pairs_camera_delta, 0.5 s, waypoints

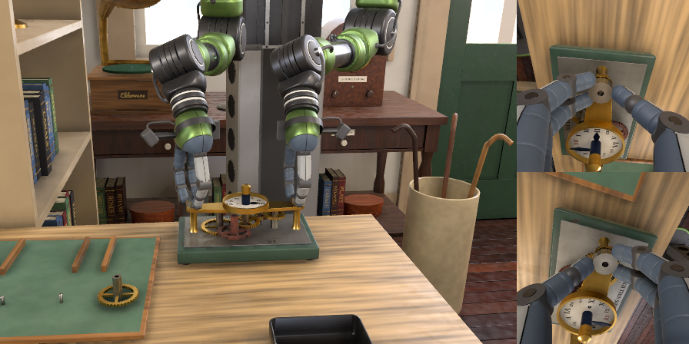R -111 43 946, -2 94 33, -45 -30 84, 17, tips 0 -17 145, 12 17 146, -12 17 146. L 71 39 966, -3 94 33, 11 33 -94, 16, tips 0 17 145, 12 -16 147, -12 -17 147. Base. Camera 441, 2 -95 -32

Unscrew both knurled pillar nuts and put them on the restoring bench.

R: position x=+2 y=-2 z=+1 rotation rx=+0.9 ry=-68.5 rz=-23.7 grip=-15 thumb thumb_x=+0 thumb_y=+6 thumb_z=-2 index index_x=+0 index_y=-6 index_z=-2 middle middle_x=+0 middle_y=-5 middle_z=-2 | L: position x=+2 y=-1 z=+1 rotation rx=+1.2 ry=-68.4 rz=-23.7 grip=-15 thumb thumb_x=+0 thumb_y=-8 thumb_z=-3 index index_x=+0 index_y=+7 index_z=-2 middle middle_x=+0 middle_y=+8 middle_z=-2 | base forward=+0 left=+0 turn_left=+0.0
